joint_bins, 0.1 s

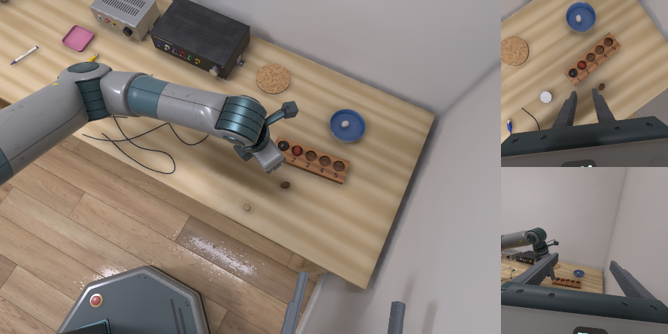R joints 23 8 -15 125 -127 61 -16, 615 23 343, 56 82 -8, 83 -56 -3, 128. L joints 37 45 -38 108 -132 98 57, 612 342 92, 25 3 -97, 30 -95 5, 37. Torso joints 761. Camera 486 75 883, 9 31 -95, 96 -30 -1

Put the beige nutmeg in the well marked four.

128 128 128 128 128 128 128 255 122 131 125 141 120 122 126 82 128
